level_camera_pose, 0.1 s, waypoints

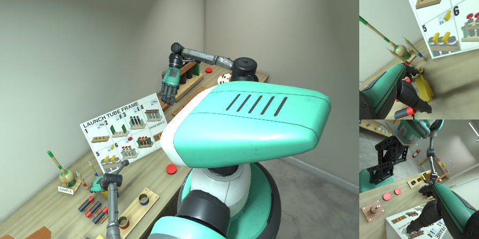R -78 726 905, -16 99 -6, -20 -9 -98, 95, tips 15 -8 124, 21 102 125, 4 102 125, -13 103 121, -28 102 104. L -404 1003 566, 0 100 1, 88 1 -47, 94, tips 15 7 124, 21 -101 126, 4 -102 126, -12 -102 122, -28 -102 103. Base. Camera 1057, -5 70 71, 100 6 0
R481681476484599494480491402095t500500500i500500500m500500500r500500500l500500500 L399751392500600501588501453094t500500500i500500500m500500500r500500500l500500500 B500500500

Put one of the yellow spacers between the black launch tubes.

R481682476484599494480491402094 L399752392500600501588501453075t500488500i500508500m500511500r500512500l500507503
